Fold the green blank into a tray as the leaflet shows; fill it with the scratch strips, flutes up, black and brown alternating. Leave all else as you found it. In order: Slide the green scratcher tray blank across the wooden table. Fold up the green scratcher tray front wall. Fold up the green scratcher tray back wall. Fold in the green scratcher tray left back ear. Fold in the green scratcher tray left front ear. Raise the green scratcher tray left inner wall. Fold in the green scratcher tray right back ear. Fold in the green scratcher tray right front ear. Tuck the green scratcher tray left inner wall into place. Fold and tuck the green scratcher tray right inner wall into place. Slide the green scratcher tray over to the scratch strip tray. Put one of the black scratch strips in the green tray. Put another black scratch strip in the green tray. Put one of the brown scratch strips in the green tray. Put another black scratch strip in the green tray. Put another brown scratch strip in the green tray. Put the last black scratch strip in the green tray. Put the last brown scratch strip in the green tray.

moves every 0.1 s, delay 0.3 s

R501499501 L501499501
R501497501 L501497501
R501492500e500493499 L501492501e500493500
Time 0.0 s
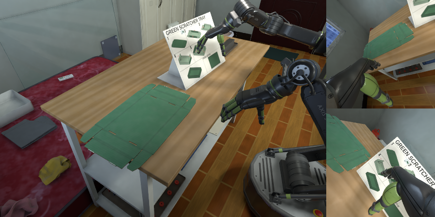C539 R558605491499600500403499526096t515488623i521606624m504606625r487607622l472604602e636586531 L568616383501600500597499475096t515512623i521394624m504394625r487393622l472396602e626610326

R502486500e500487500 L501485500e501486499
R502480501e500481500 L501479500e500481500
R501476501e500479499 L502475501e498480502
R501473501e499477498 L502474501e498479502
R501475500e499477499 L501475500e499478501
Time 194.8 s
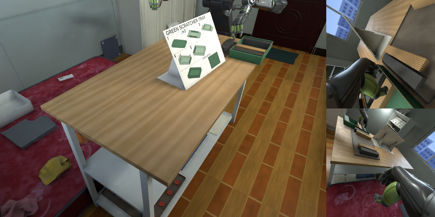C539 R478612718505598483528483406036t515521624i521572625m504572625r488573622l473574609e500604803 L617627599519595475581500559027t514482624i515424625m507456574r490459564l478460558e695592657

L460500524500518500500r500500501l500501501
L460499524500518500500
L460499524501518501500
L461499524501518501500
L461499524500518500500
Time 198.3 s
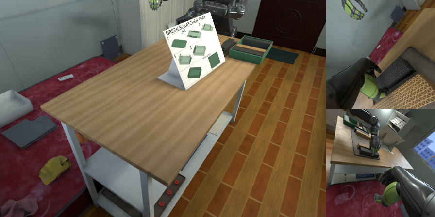C539 R478612718505598483528483406036t515521624i521572625m504572625r488573622l473574609e500604803 L529640648483595474584500445032t515486624i515421625m507456574r490460566l478461560e629601654

Lt501485498i502514498
Lt501487498i502512498m500500497r500500497
L501495500t501487498i501513498m500500497r500500497l501499497
L501488500i501513497m500500497
L502471500t501486497i501514497m500500497r500500497
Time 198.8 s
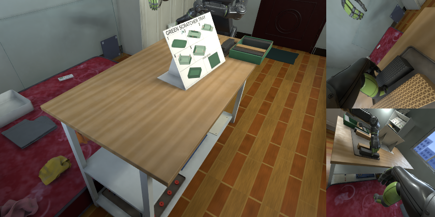C539 R478612718505598483528483406036t515521624i521572625m504572625r488573622l473574609e500604803 L529640648483595474584500445021t515478624i515429625m507456571r490460564l479461557e629602654

L505457499500499500500m500500497r500500497l500500498
L517462493500493500500
L531474487500487500500m500500497r500499497l500500498
L540487483500484500500
L543496481500482500500
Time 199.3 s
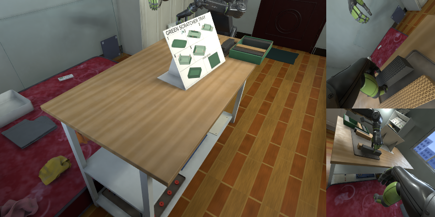C539 R478612718505598483528483406036t515521624i521572625m504572625r488573622l473574609e500604803 L530630648483595474584500446020t515478624i515429625m507456567r490460560l479460554e629597651

L544500481500482500500m500499498r500499499l500499499
L544499481500482500500
L544499481500482499500
L543499481500482499500r499499499l500499499
L543499481500482500500
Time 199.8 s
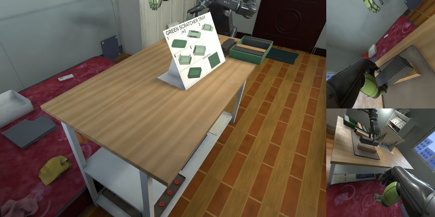C539 R478612718505598483528483406036t515521624i521572625m504572625r488573622l473574609e500604803 L550623639491595470596500473020t515478624i515429625m507456564r490459557l479460552e648598647

L543499481500482500500
L543499481500482499500
L544499481500482499500e534493505
L544499481500482500500e534491506
L543499481500482500500
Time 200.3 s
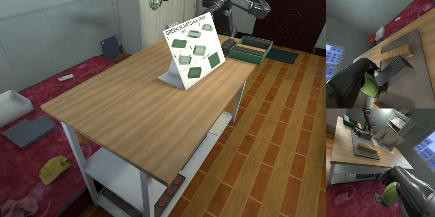C539 R478612718505598483528483406036t515521624i521572625m504572625r488573622l473574609e500604803 L574623629502595469600500507020t515478624i515429625m507455563r490458556l478458551e669598649

L543499481500482500500
L544499481500482500500
L544499481500482499500
L543499481500482499500
L542499481500482500500
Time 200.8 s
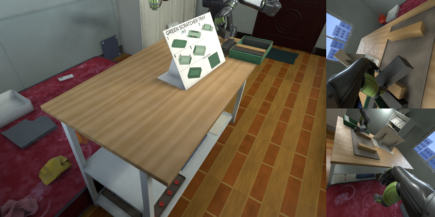C539 R478612718505598483528483406036t515521624i521572625m504572625r488573622l473574609e500604803 L598622619512595472592500540020t515478624i515429625m507455563r490458556l478458551e687594653

L543499481500482500500
L543499481500482500500
L544500480500482500500
L544502479500484500500
L542503478500488500500
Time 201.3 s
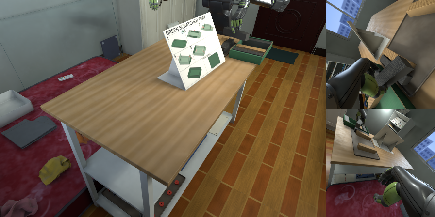C539 R478612718505598483528483406036t515521624i521572625m504572625r488573622l473574609e500604803 L622622609521595478573500569020t515478624i515429625m507455563r490458556l478458551e701589659

L534505481500494499500
L524505485
L513503492
hold
hold
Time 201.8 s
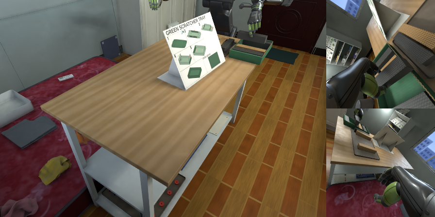C539 R478612718505598483528483406036t515521624i521572625m504572625r488573622l473574609e500604803 L645624599526595484554500584020t515478624i515429625m507455563r490458556l478458551e711581665

hold
hold
hold
L499500501
hold
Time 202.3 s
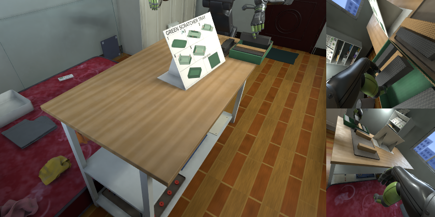C539 R478612718505598483528483406036t515521624i521572625m504572625r488573622l473574609e500604803 L648625597526595483554500584020t515478624i515429625m507455563r490458556l478458551e712580666

hold
L500499500
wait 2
L503503503498498501500
L505507505496497502500
L503510504
L501512501499500501500e501498501
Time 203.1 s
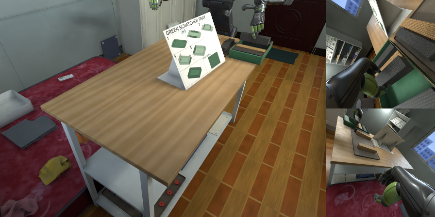C539 R478612718505598483528483406036t515521624i521572625m504572625r488573622l473574609e500604803 L648625597526595483553500585020t515478624i515429625m507455563r490458556l478458551e712580666

L500516499
L501518499
L501520500
L500518500
L500515500
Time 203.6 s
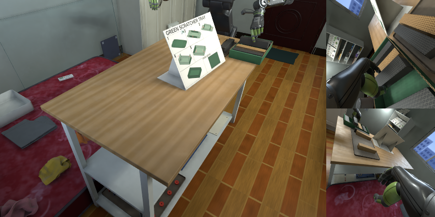C539 R478612718505598483528483406036t515521624i521572625m504572625r488573622l473574609e500604803 L649633598525595481552504586020t515478624i515429625m507455563r490458556l478458551e714579668

L500510500
hold
L501502500
L501502500
hold
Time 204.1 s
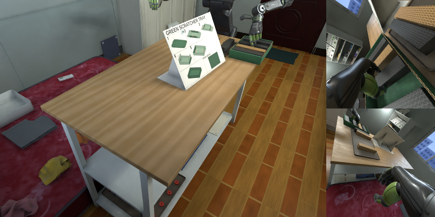C539 R478612718505598483528483406036t515521624i521572625m504572625r488573622l473574609e500604803 L649640597525595480552504585020t515477624i515429625m507455563r490458556l478458551e713583668

L500500500
hold
L501500500
hold
L500499500
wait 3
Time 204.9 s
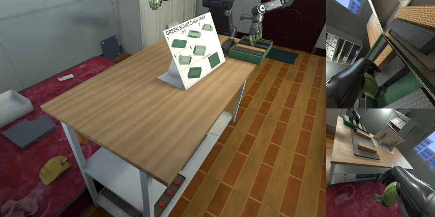C539 R478612718505598483528483406036t515521624i521572625m504572625r488573622l473574609e500604803 L649640597525595481552504585020t515477624i515429625m507455563r490458556l478458551e713583668

Lt502488498r500499500
L501500500t501494499i501506499
L501501500t500501500i500499500r500501500
L501502501t500502500i500497500r500501500
Lt500504500i500496500
L501500500i500498500
Lt500502500
Lt500501500i500499500m500501505r500502502l500501501
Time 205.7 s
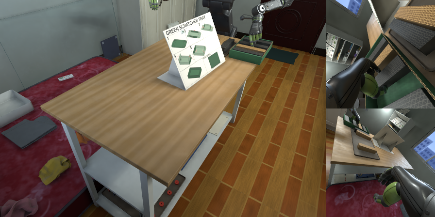C539 R478612718505598483528483406036t515521624i521572625m504572625r488573622l473574609e500604803 L649641597525595481552504585023t515479624i515427625m507455563r490458556l478458551e713583668

Lm500502507r500501506l501502505
Lt500501500m500501509r500500505l500501504
Lr500500504l501501506
L501498501496500502500m500499504r500500502
L502496502490500506500m500500503r500500502l501501504
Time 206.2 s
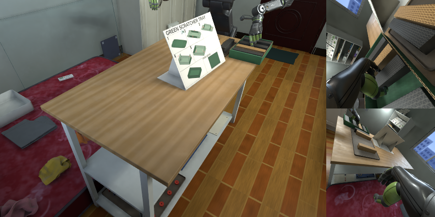C539 R478612718505598483528483406036t515521624i521572625m504572625r488573622l473574609e500604803 L649641597525595481552504585026t515482624i515424625m507456567r490460558l478460552e713583668

L503495503486500509500r500500502l500500502
L503495503485501510500r500500502
L502496503485501510500r500500502l500500501
L502496502485501509500r500500502
L498497498489501507500
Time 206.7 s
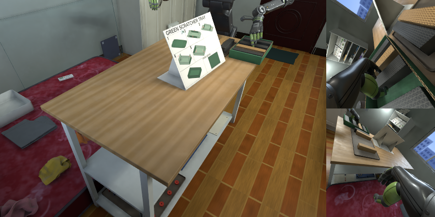C539 R478612718505598483528483406036t515521624i521572625m504572625r488573622l473574609e500604803 L649640598518593469551519584027t515482624i515424625m507457574r490459563l479461559e717580672

L493498491
L491499485
L490499484
L490499485
L490499485
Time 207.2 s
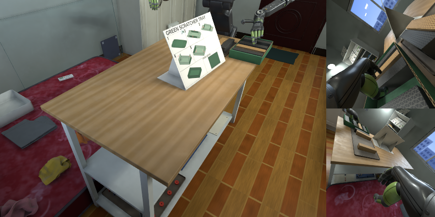C539 R478612718505598483528483406036t515521624i521572625m504572625r488573622l473574609e500604803 L648638596505586450549542576027t515482624i515424625m507457574r490459566l478461560e719579675

L490499484
L490500485
L489500485
L489499485
L492499488
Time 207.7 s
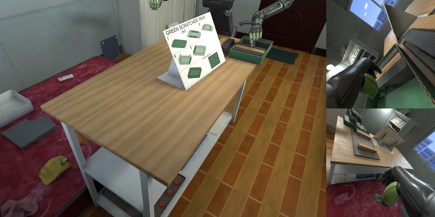C539 R478612718505598483528483406036t515521624i521572625m504572625r488573622l473574609e500604803 L643638587505586450549542577027t515483624i515424625m507457574r490459566l478461560e714587671

L495499492t501500501
L498499496
hold
L501497501t500499500
L501492503
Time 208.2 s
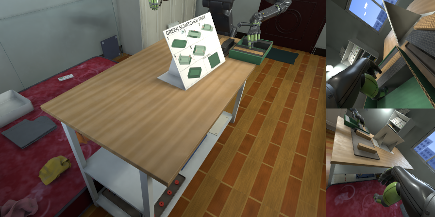C539 R478612718505598483528483406036t515521624i521572625m504572625r488573622l473574609e500604803 L638638580505586449549542576028t515483624i515424625m507457574r490459566l478461560e708593668

L502489504
L502488503
L502489502505500498500
L501489502511500493500
L501489502515500490500
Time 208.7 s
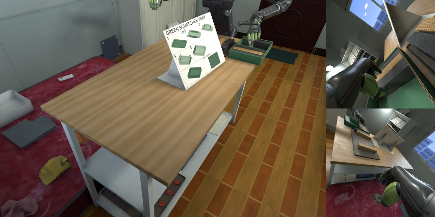C539 R478612718505598483528483406036t515521624i521572625m504572625r488573622l473574609e500604803 L638635581505586449549542576027t515483625i515424625m507457574r490459566l478461560e709591668

L500489503517501490500
L499489504516502490500
L497490505515504489500
L492492507511509492500
L488495508506515496500
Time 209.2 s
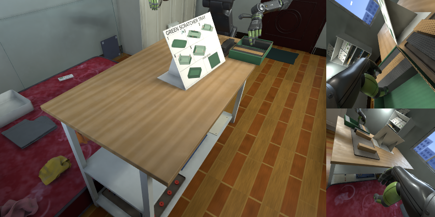C539 R478612718505598483528483406036t515521624i521572625m504572625r488573622l473574609e500604803 L639630582516593467552520583027t515483625i515424625m507457574r490459566l478461560e706586662

L486498509502518498500
L484499509500519500500
L484499510500519501500
L484499510500519500500
L484499509499519500500
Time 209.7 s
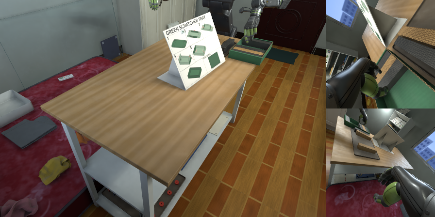C539 R478612718505598483528483406036t515521624i521572625m504572625r488573622l473574609e500604803 L635627586523595479569499572027t515483625i515424625m507457574r490459566l478461560e701584658

L484499509500519501500
L485499510500519501500e497497497
L484499510500519500500
L484499509500520500500
L484500509500520500500
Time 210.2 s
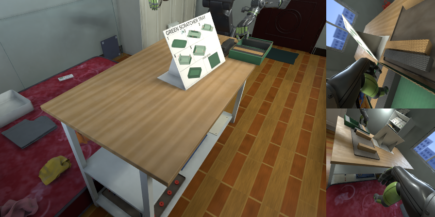C539 R478612718505598483528483406036t515521624i521572625m504572625r488573622l473574609e500604803 L625627590513595472590500543027t515483625i515424625m507457574r490459566l478461560e701585657

L485499509500519500500
L485499509500519500500
L485499509500519501500
L484499510500519501500
L484499509500519500500
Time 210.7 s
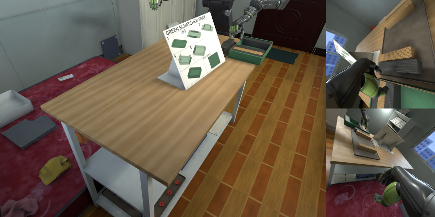C539 R478612718505598483528483406036t515521624i521572625m504572625r488573622l473574609e500604803 L616627595503595469600499507027t515483625i515424625m507457574r490459566l478461560e697585655

L484499509500520500500
L481500510500519500500
L476503513500519500500
L476504513500516500500
L479504512500513500500
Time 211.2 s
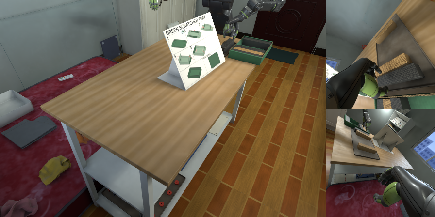C539 R478612718505598483528483406036t515521624i521572625m504572625r488573622l473574609e500604803 L606628599491595471596500471027t515483625i515424625m507457574r490459566l478461560e689588651

L487503508500508500500
L495501504
hold
hold
hold
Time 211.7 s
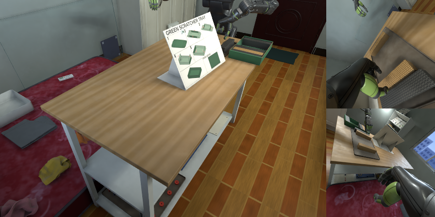C539 R478612718505598483528483406036t515521624i521572625m504572625r488573622l473574609e500604803 L594630605484595474585500447027t515483625i515424625m507457574r490459566l478461560e678591648

L501499500
hold
L502498500
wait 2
L501499500
hold
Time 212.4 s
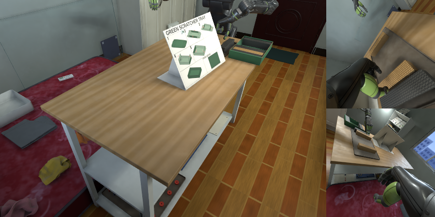C539 R478612718505598483528483406036t515521624i521572625m504572625r488573622l473574609e500604803 L594630605484595474585500447027t515483625i515424625m507457574r490459566l478461560e678591648

L500501501
L497508503
L495514504
L497514502
L499511501
L499505502
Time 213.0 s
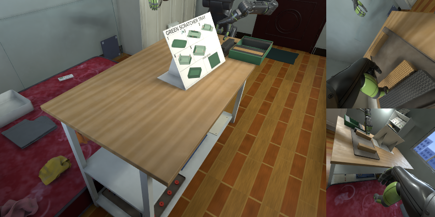C539 R478612718505598483528483406036t515521624i521572625m504572625r488573622l473574609e500604803 L593632605484595474585500447027t515483625i515424625m507457574r490459566l478461560e677591648

L497501504
L495501504
L495501504
L494501505
L494501505500500501500t502496499
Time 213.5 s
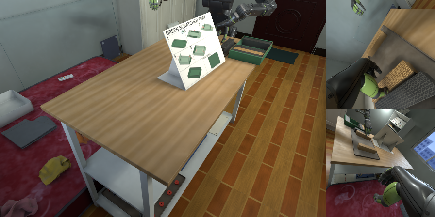C539 R478612718505598483528483406036t515521624i521572625m504572625r488573622l473574609e500604803 L592636606484595474585499447029t514485625i515424625m507457574r490459566l478461560e676594648

Lt502495499
L500499502t502494499
L502495501t502494500
L503490499t502495500e503493497
L504487498t501499500
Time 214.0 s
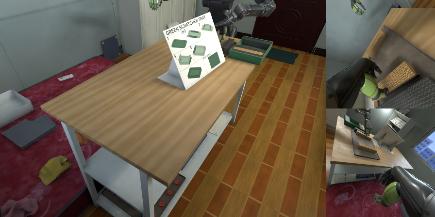C539 R478612718505598483528483406036t515521624i521572625m504572625r488573622l473574609e500604803 L589636608484595473585500447030t514485624i515424625m507457574r490459566l478461560e675594648

L504488499t500502500
L503492499
hold
hold
hold
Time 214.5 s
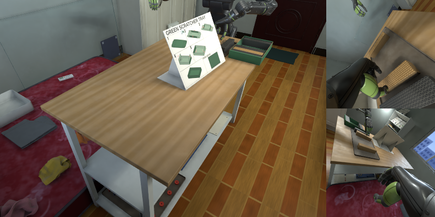C539 R478612718505598483528483406036t515521624i521572625m504572625r488573622l473574609e500604803 L590632607484595474585500447026t516481624i515424625m507457574r490459566l478461560e676592647

L502505500500502500500t499504500i500497500
L504510500500504500500
L503513500
L501512501
L500511501
L499509501
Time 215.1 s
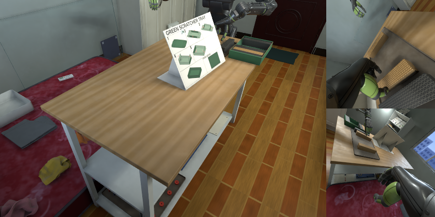C539 R478612718505598483528483406036t515521624i521572625m504572625r488573622l473574609e500604803 L591634607483595474583500444030t515484624i515422625m507457574r490459566l478461560e676592648

L499505501
hold
hold
Lt500493500i500506500
L501500501t500497500i500502500
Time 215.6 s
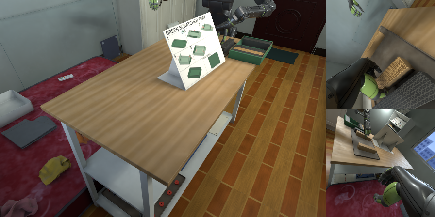C539 R478612718505598483528483406036t515521624i521572625m504572625r488573622l473574609e500604803 L590640607483595475583500444032t515486624i515421625m507457574r490459566l478461560e675595648

Lt501493500i501506500m500500499r500500499l501500499
L501501500t501488498i501511498m500500497r500500497l501500497
Lt501485498i501514498
L501499501t501487498i501512498m500500497r500500497
L501495501t501487498i501513498m500500497r500500497l501500497
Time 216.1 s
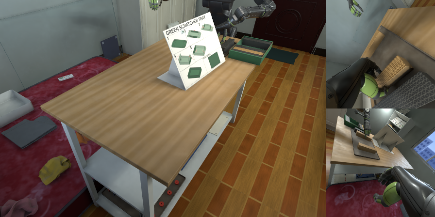C539 R478612718505598483528483406036t515521624i521572625m504572625r488573622l473574609e500604803 L590640607483595475583500444026t515482624i515425625m507457574r490459566l479461560e675595648

L501489500t501486498i502514497m500500497
L502471500t501486497m500500497r500500497
L503457501500499500500m500500497r500499497l500500498
L508461500500493500500
L514475499500487500500m500500497r500499497l500500498
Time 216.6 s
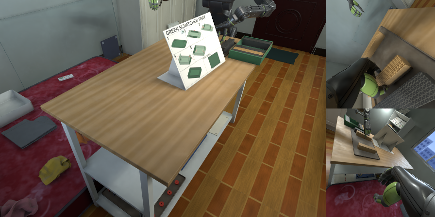C539 R478612718505598483528483406036t515521624i521572625m504572625r488573622l473574609e500604803 L590638607483595475583500444019t515477624i515429625m507457569r490460561l479461555e675594648

L518487497500484500500
L519495497500482500500
L519499498500482500500m500499498r500499499l500499499e524493508
L518499498500482500500
L518499497500482500500
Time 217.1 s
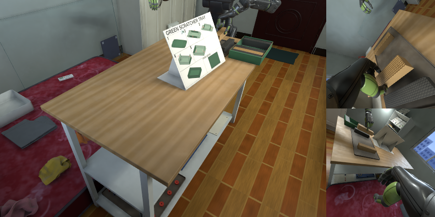C539 R478612718505598483528483406036t515521624i521572625m504572625r488573622l473574609e500604803 L596623607487595472591500458019t515477624i516429625m507457565r490459557l479461553e682588648

L518499497500482500500m500499499r499499499l500499499
L519499498500482500500
L519499498500482500500
L519499497500482500500
L518499497500482500500
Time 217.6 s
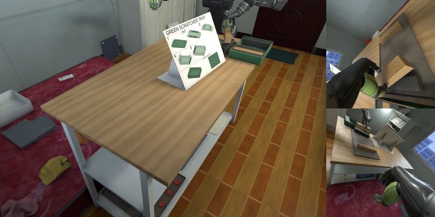C539 R478612718505598483528483406036t515521624i521572625m504572625r488573622l473574609e500604803 L606623605498595469600500492020t515477624i516429625m507455563r490458556l478460551e694585653

L518499497500482500500
L518499497500482500500
L519499497500482500500
L519499497500482500500
L518499497500482500500
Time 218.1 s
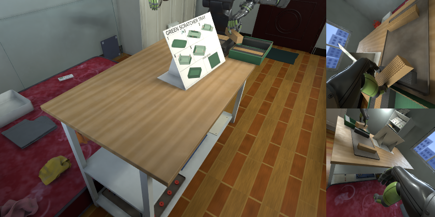C539 R478612718505598483528483406036t515521624i521572625m504572625r488573622l473574609e500604803 L616622604508595470597500526020t515477624i516429625m507455563r490457556l478459551e701582657

L518499497500482500500
L519499497500482500500
L518499497500482500500
L518499497500482500500
L519500496500482500500
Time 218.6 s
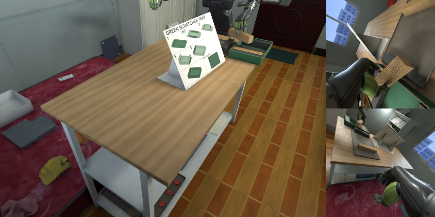C539 R478612718505598483528483406036t515521624i521572625m504572625r488573622l473574609e500604803 L626622602518595475582500557020t515477624i516429625m507455563r490457556l478459551e706581660

L524502492500484500500
L529504488500487500500
L528505487500492499500
L522505488500497499500
L512503492
